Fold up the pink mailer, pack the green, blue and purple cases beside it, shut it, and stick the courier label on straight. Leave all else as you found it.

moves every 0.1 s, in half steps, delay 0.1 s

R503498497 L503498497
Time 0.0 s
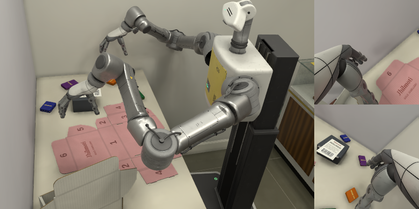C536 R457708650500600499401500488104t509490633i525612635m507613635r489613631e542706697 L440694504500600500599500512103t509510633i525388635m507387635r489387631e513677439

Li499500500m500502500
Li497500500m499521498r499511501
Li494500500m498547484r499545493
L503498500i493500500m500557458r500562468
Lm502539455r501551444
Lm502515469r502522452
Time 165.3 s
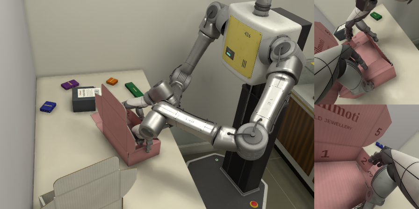C536 R483745554484599494404486522104t507477626i525625627m506626627r489626623e546729629 L503742512511599504553497415021t515473634i516418635m507453578r489456570e591683461

R500506503t500499500 L498514511466496496500t503472491i503527493m500500497r500500497
Ri499502499 L498514511467496498500t502474491m500500497
Ri499501499 L501514508476498497500t502473490i502516495m500500497r500500497
Rm500496501 L502514504484500497500t501478491i501512496m500500497r500499497
L501518501488502495500t501477491i501513496m500500497
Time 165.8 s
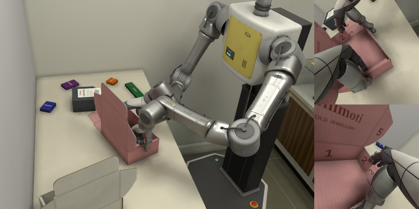C536 R484745554484599494404486522104t507476626i525626627m507627627r489626623e546729629 L503744512515596478555474421000t517459631i519438631m507453575r489456566e585681464

L504524498493502493500t501475489i502515494m500500497r500499498
Rm500496501 L504526496494502495500t502472488i503515495m500499498
L505526494496502496500t503471488i503518493m500499498r500500499
L507526493t503470487i503518493r500500499
Rm500496501 L508528491498502496500t503469485i503518492
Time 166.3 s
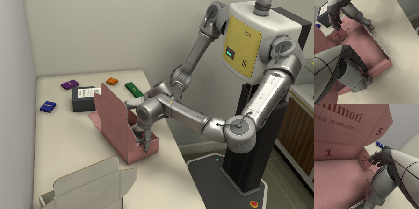C536 R484746555484599494403486522104t507476626i525626627m507626627r489626623e546729629 L502745512517594472553467422000t517460632i518441630m507452571r489455563e582680466

Ri498501500m499496501 L509530490t504467484i504519491r500499499
L509530490497502495500t504467483i501521490m500500499
Lt504466483
Lt504465482i503522490r500500499
Lt505464481i504523489
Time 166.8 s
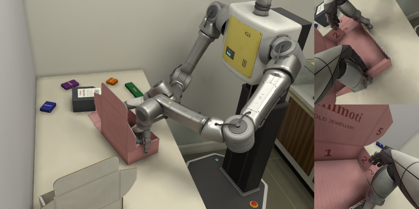C536 R483746555484599494403486522104t507476626i525626627m506626627r489626623e546729629 L502747512519594471551466421000t517460633i519441630m507452570r489454562e581681467

Lt505463481m500500499
Lt505462480i504524488
Rm501496501 Lt505462479i504525487r500500499
Lt505462479
Lt505462479
L508520488499498499500t504464481i503523489m500500499
Rm501496502 L509516487506498502500t503470486i502518493r500499500
L510510485512496508500t502474489i501514495
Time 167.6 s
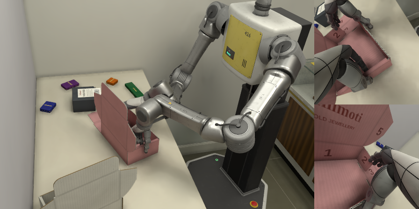C536 R483746555484599494403486522104t507476626i525625627m506626627r489626623e546729629 L502747512518594472552466421000t517460632i519441630m507452568r489454560e581681466

Ri499501499m502496502 L512508487516496509500t502477491i500511497
L509508490518498510500t502480492i501510497
L508508494516498512500t501482493i501509497
L508508494515498510500t501484494i501509497
Ri499502499m501496501 L508508494516500509500t501485494i501509497e529508488
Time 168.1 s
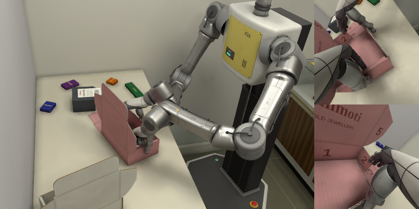C536 R483746554484599494403486522104t507476626i525625627m506626628r489626623e546729629 L503746511508599488556485419000t517458632i518439632m507452567r489453560e590684462

L508508494518500510500t500486495
L508508494516500512500t500487495
Ri499503499 L507508495516500512500t500488496
L508508494519500512500t500486495i502511496
L507508493521500513500t500486495
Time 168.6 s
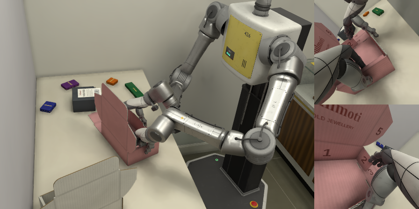C536 R483746554484599494403486522104t507476626i525625627m506626628r489626623e546729629 L503746511498600501557502418000t517458632i518438632m507451567r489453560e598686459

Ri499503498 L507510493521498513500t499486495
Rm501496500 L508510494521498513500t500486495
L508510494521500513500t500486495m500501500
L507510495519500512500t499487496i501512496
Rm501496501 L505510497513498506500t499487495
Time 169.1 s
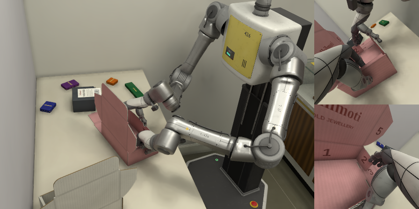C536 R483746554485599494403486522104t507476626i525625626m506626627r489626623e546729629 L503746510484597521554526420000t517458633i519437633m507450568r489453560e606691459

Lt499487496i501513495
Ri499503499 L504510498t499487496
Rm501495502 Lt499488496
Lt499489496i502511495
L503516500t498490497i501510496
L501522501t498492497i501509496
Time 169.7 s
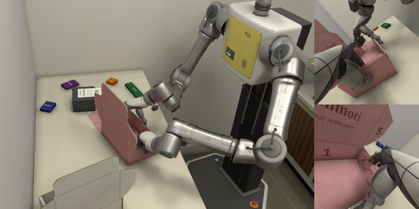C536 R483746554485599494403486522104t507476626i525625627m507626627r489626623e546729629 L504746510482595524554530422000t517458633i518437633m507450568r489453560e608692459

L500526503501500499500t500489496i500506498
L500532503t500490496i500505498
L500534503t500490497
Ri498503499 L499538504t501491497i501504498
L499540504t500491498i501504499
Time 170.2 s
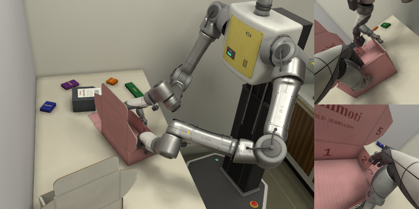C536 R484746554485599494403486521104t507476626i525625627m507626627r489626623e546729629 L503747510481595524554530421000t517458633i517437633m507449568r489453560e608693460

L500542503t501491497
L500542503t500490497
Rm500494502 Lt500490497
Lt500490497
Lt500490497
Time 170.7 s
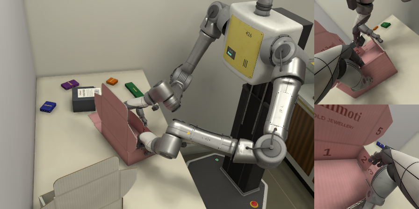C536 R484746554485599494403486521104t507476626i525625627m507626627r489626623e546729629 L503747510481595524553531421000t517459633i518437633m507449567r489453560e607694460

Ri497503498 L500538503t500490497
L500530503t500490497
L501522501t500490497
L501512501t500490497
L500504503t500490498
Rm502495501 L499502501t500490498
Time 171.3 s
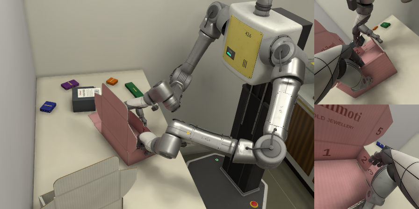C536 R483746554485599494403486521104t507476626i524625627m505626628r489626623e546729629 L503747510482595524554530421000t517459633i518437633m507450568r489453560e608693460

Ri499504498 Lt500490497
Lt500491497
Lt500492497
R500498503m502494501 Lt500492497
R502484504 Lt500492497
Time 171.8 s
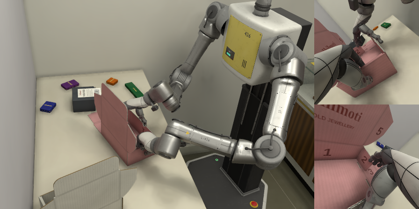C536 R483746554485599494403486522104t507476626i525625627m506626627r489626623e546729629 L503747510483595524554530421000t517458633i518436634m507451568r489453560e607693460

R506468505 Lt500492497
R506464505500492500500m503495501 Lt500490497i500507498
R503468508501482501500 Lt500491497
R499474510503474500500 Lt500491498i501507498
R498476511503468500500i498505498e471490539 Lt500491497
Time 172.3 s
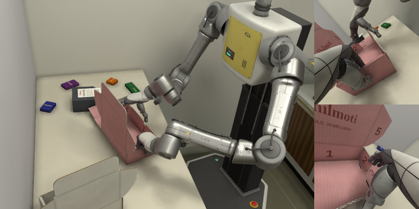C536 R484739555485599494402486515104t507476626i525625627m506625627r489626623e545729630 L503747510483595525554530422000t517458633i517436634m507451567r489453560e608693460

R496476510503464500500m502497501 Lt500491497i501508497
R496478510504464498500 Lt500491497
R498478509504464498500m502498501 Lt500491497
R499476510503464500500 Lt500491497
R496476510503466500500m501499500 L503502503t500491497
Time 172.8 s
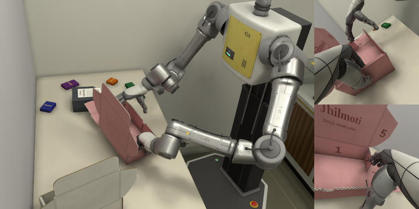C536 R483732557489599493403487478104t507476626i524627626m507623628r489626623e537726641 L503747510483595525554530422000t517457633i517436634m507451567r489453560e608693460

R496478510503466500500i500499500m499501499 Lt500491497
R498478509503464500500i501497501m498503499e467476540 Lt500491497
R498476509503464500500 Lt500491497
R498476509504464498500i501498501 Lt499491497
R498480509504468498500m500501500 Lt499491497
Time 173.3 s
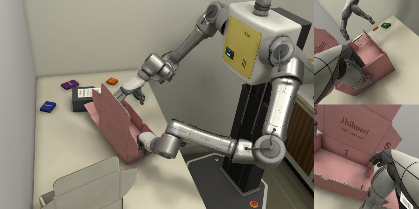C536 R482727559490599493415488449104t507476626i524627626m507625627r489626623e529721651 L503747510483595525554530422000t517457633i517436634m507451567r489453560e608693460

R500486506501480499500 Lt499490497
Lt499490497
Lt499490497
Lt499491497
Lt499491497
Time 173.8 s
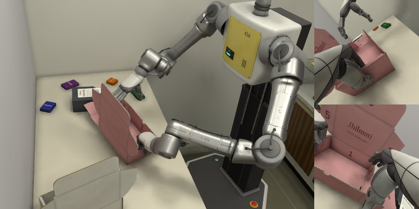C536 R482724560492600494424490436104t507476626i525625627m507626627r489626623e525717656 L503747510483595525554530422000t517457634i517436634m507451567r489453560e608693460

Rt500502501i499498502m499492501r500498501 Lt499491497
Rt501505503i496494504m498465500r498481503 Lt499491497
Rt501510505i493490506m499433478r498436491 Lt499491497
Rt501511505i493489505m501436456r500425463 Lt499491497
Rt501508504m502464458r502448447 Lt499491497
Rm501490480r502482462 Lt499491497
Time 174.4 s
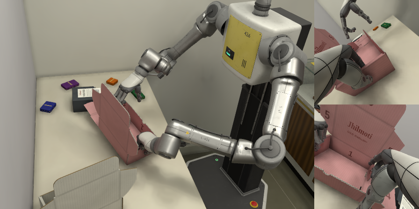C536 R482724560492600494424490436085t508485631i518616633m505558605r487561611e525717656 L503747510483595525554530422000t517457634i517436634m507451567r489453560e608693460

Rm500498493r501497488 Lt499491497
Rm500499496r501500495 Lt498491497
L504502498t498491497
L508502485500502500500t498491497
L513502474500504500500t498491497
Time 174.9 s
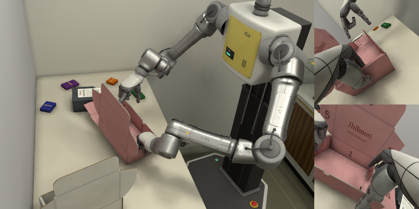C536 R482724560492600494424490436074t509490633i516612634m506547581r489543573e525717656 L503747510483595525554530422000t517457634i517436634m507451567r489453560e608693460

L516502466499504499500t498491497i502509498
L516502464497504497500t498491497
L515500465494502495500t498491496
L514500467490502494500t498491497i501510497
L514500467490504494500t498490497
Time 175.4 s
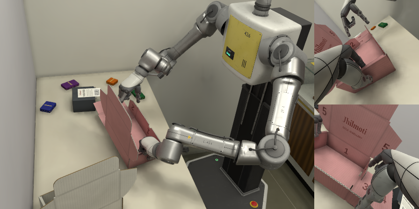C536 R482724560492600494424490436074t509490633i516612634m507547580r490544571e525717656 L506747503484596524552528419000t517457634i518435634m507451567r489453560e610691457

L515502465488504492500t498490497e494476489
L515502468488504492500t498490496i501509497
L514502472487502491500t498490496
L510504480487502491500t498490496
L506504490484502491500t497490497
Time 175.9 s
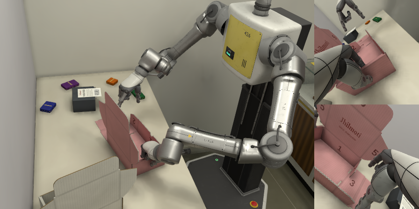C536 R482724560492600494424490436074t509490633i516612634m507547580r490544571e525717656 L510747493492599513551515415000t517457633i518436634m507451567r489453560e609685454

L503504497482500490500t497491497
L501504501482500490500t497491497
L501506501482500490500t497491497
L501506501484500491500t497491496
L503506500490500494500t497491496i501509497
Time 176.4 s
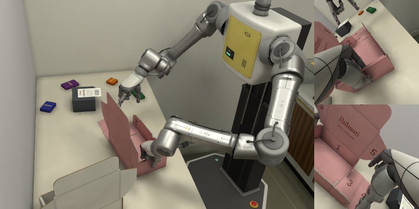C536 R482724560492600494424490436074t509490633i516612634m507547580r490544571e525717656 L510747492501600498551498414000t517457634i518436634m507451567r489453560e605681454

Lt497490497
L504504498t497490497
R501498501 Lt497490497
Lt497490496
Lt497490496
Lt497490496
Lt497490497
Lt497490497
Lt497490497
Lt497490496
Lt497490496
Lt497490496
Lt496490497
Lt496490497
Lt496490496
Lt496490496
Lt496490496
Lt496490497
Lt496490496
Lt496490496
Lt496490496
Lt496490497
Lt496490496
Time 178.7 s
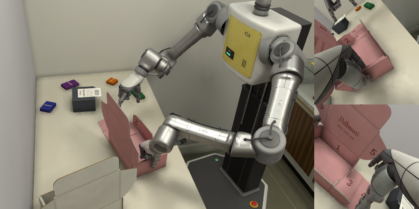C536 R482724560492600494424490436074t509490633i516612634m507547580r490544571e525717656 L510747492504600494551493414000t517457633i517436634m507451567r489453560e603680454

Lt496490496
Lt496490496
Lt496490497
Lt496490497
Lt496490496
Lt496490496i502509497
Lt495490496
R503500500499496501500t501505501i500492502 Lt497493498i501506499
R511504499499484501500t501508501i500489502 Lt499498500i500502500
R521506500499470501500t502510501i500488501 Lt500501500i499500500
R523506501499464501500t502510500i500489500 Li500500499
R523506501499464501500t502510499i500490496 L503502500t500501500i500499500
R524508500497464500500t502509496i500490492 L501490501501502501500t500501500i500499500
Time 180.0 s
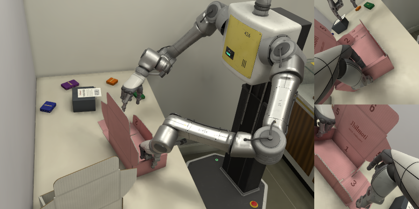C536 R485726560492599492437489423054t511501634i516597636m507547580r490544571e525716661 L510747492504600494551493414000t517458634i517434634m507451567r489453560e603680454

R524508500497464500500t502509493i500490490 L500472503504504504500t500503500i500497500
R524506500497464500500t502509491i500496495 L499456504506500502500t498510500i499491500m500500502r500502503
R521506500497468500500t501505495i500496496 L498448506506494502500t497515500i499487501m500502508r500501505
R513504501497480500500t501504496 L498448509506486502500t497516500i499486501m500501509r500501506
R504500501t501502497 L496458510503480503500t498514500i500487501m500501508r500501506
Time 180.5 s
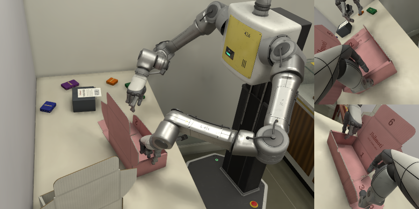C536 R492728560495599488465487407033t514516625i516584625m507547580r490544571e523711670 L510739493501600498552497414013t515468634i517425635m507452571r489454563e604677452

Rt501502498 L494476516501474501500t498512500i500488500m500500505r500501505
R501498501t499500502i500497499 L493492520501468501500t498511500i500489500r500502504
Rt500506502i501492498m500500498r500500498 L490498523501466501500t498511500i500489500r500501502
Rt500502499i500501500m500501500r499500500 L490498523500466500500t498511500i500489500e499516507
Rm500500501 L490498523499466501500t498511500i500489500e498518509
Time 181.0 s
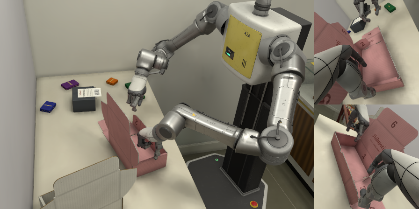C536 R492728560495599487468486406027t514519624i517578623m507547580r490544571e522710670 L507733497501600500572499431043t512489634i516405635m507453580r489457571e607678452

Rm500500501r500500501 L489496525499464501500t498511500i500490500
L489496525500464500500t498511500i500491499
Rt500499500 L490498523500466500500t498510499
L492498525499466501500
L490496523500466503500
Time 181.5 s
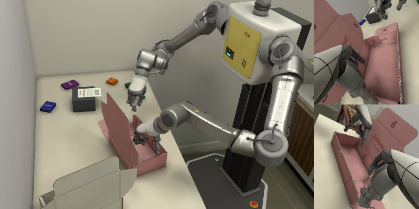C536 R492728560495599487468486406028t515520622i517582623m507547580r489544571e522711670 L504733503501600500591499458070t509507634i516388634m507453580r489457571e606685455

L490498523500466503500
L490498520499470501500t500501500
L494498513500482500500
hold
hold
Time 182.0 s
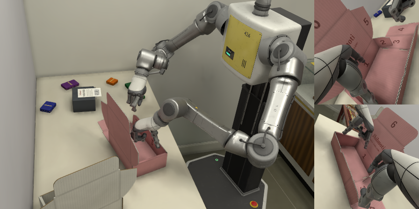C536 R492728560495599487468486406029t515520622i517582623m507547580r489544571e522711670 L501732508500600500599500484073t509510633i516388634m507453580r489457571e603694462

L503498500
hold
hold
L504496501
hold
hold
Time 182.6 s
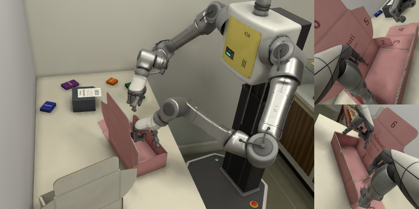C536 R492728560495599487468486406029t515520622i517582623m507547580r489544571e522711670 L501732508500600500599500484073t509510633i516388634m507453580r489457571e603694462

hold
Re509512490
Re528536471
Re543550458
Re548550449
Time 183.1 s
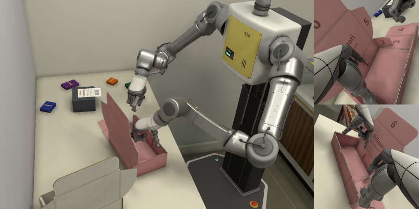C536 R492728560495599487468486406029t515520622i517582623m507547580r489544571e525714668 L501732508500600500599500484073t509510633i516388634m507453580r489457571e603694462

Re549546445
Re534530458
hold
hold
R501516501 L501524501
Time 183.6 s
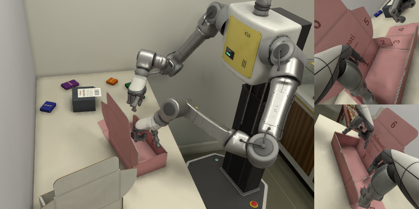C536 R492728560495599487468486406029t515520622i517582623m507547580r489544571e536724658 L501732508500600500599500484073t509510633i516388634m507453580r489457571e603693462

R501532501 L501550501
R501536501 L503562500
R500536500 L503560500
R500538500 L501558501499498501500
R500538500 L500556500
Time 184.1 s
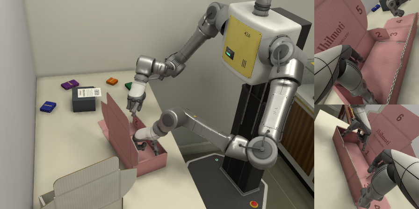C536 R492736560495599487468486406029t515520622i517582623m507547580r489544571e539726659 L501745508500600500599500484073t509510633i516388634m507453580r489457571e606699465

R500538500 L501546501
R496538499500498500500 L503534500
R487534491500486500500 L503530500
R475530483500476500500 L501528501
R469522475500470500500 L503528500
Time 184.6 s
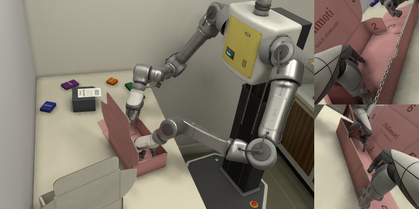C536 R490747558496599487475486404029t515520622i517582623m507547580r489544571e540726660 L501756508499600500599501485075t509512632i516388634m507453580r489457571e607704469

R471510469500466500500 L504526498500500497500
R477502463500464500500 Lt500497501i501499500
R483502461500464500500t500501500e447468464 Lt500496501
R493500459500464500500
R502498459500464500500 Lt501495502i502498500
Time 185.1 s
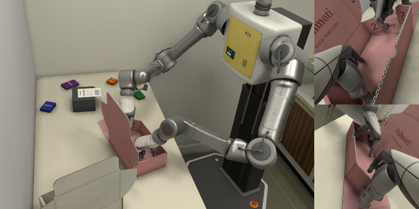C536 R484750549500599487507487401029t515519622i517582623m507547580r489544571e525717654 L501756508499600499599501485076t508513632i516389634m507453580r489457571e607705469

R509498457500464500500 Lt501494502
R514498457499464499500 Lt501493502
R521498458500464497500
R533500460501466499500 Lt501492502
R547500462500470500500t500502500 Lt501491503
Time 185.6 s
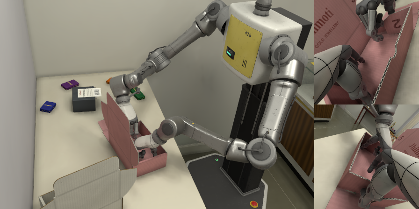C536 R489750538505599488540486409029t515519622i517582623m507547580r489544571e516709642 L501756508499600499599501485076t508513632i516389634m507453580r489457571e607705469

R557502465500474500500 Li502498499
R560502478500482500500 Lt501490503i502497499
R557502489500490500500
R534500498 L504526501t501490503
R504498501
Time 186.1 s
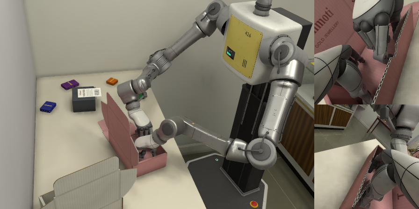C536 R502750532507599489555487418028t515520622i517582623m507547580r489544571e516710635 L501756508499600499599501485075t508512632i517388634m507453580r489457571e607705469

R465488506501502499500 Lt501490503
R436476515501504499500 Lt501490503
R432466531500508500500t500500499 Lt501489503
R445458547499512499500t500499500
R468442557500522500500
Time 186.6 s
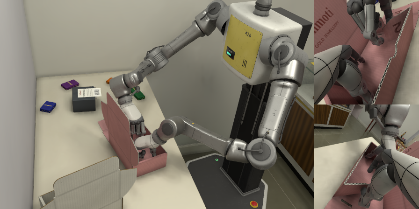C536 R492744536507599489552487416028t515521622i517582623m507547580r489544571e513706637 L501756508499600499599501485075t509512632i517388634m507453580r489457571e607705469

R488434559500530500500
R485448559500534500500 Lt501488503
R468470560500536500500
R450500560500536500500 Lt502488503
R437522562501536499500e524516545
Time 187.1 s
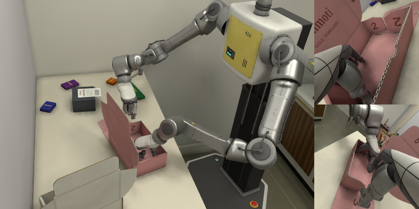C536 R484732553502599487525486404028t515520622i517582623m507547580r489544571e513706655 L501756508499600499599500485075t509511633i516388634m507453580r489457571e607705469

R432530562500536500500 Lt502487503
R432534562500536500500
R438544555500530500500 Lt502486504
R448558547500520500500
R458572538501510501500 Li501498499
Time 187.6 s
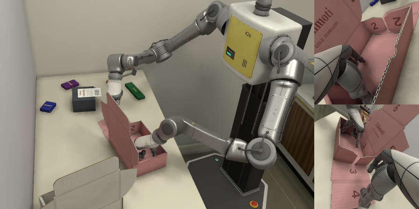C536 R468740567500599486496486401028t515520622i517582623m507547580r489544571e519709666 L501756508499600499599500485075t509512633i516388634m507453580r489457571e607705469

R469576526
R487564512 Lt502486504
R497544503
R499522499 Li501496498
Lt502485504
